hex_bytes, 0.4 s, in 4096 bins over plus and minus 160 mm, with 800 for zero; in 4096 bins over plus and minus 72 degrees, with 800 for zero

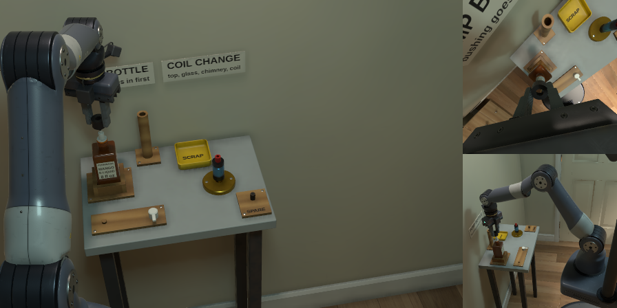R -320 1037 1277, 0 100 0, 96 0 -27, 30. Base. Camera 1245, -1 67 74, 100 2 0

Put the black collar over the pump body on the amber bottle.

7F1813944800800800CB4800800800
